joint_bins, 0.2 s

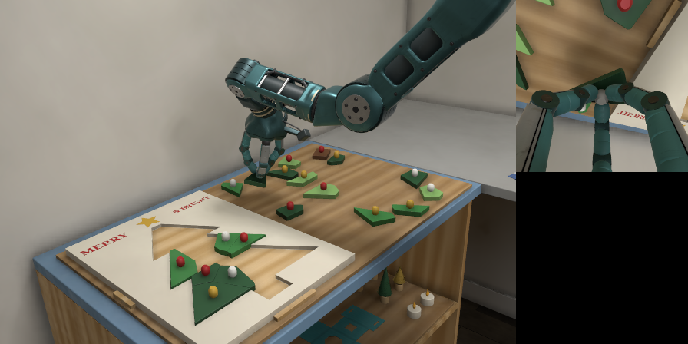R joints -16 36 67 -38 -104 -72, 597 77 100, 22 5 -97, 11 99 8, 11, tips 0 -14 151, 12 7 151, -11 6 151. Torso joints 727. Base. Camera -279 785 566, 72 -58 -39, -64 -76 -6

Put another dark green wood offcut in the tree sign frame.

125 119 154 156 107 197 0 128 128 128 128 128 128 128 128 128 128 128 128 128
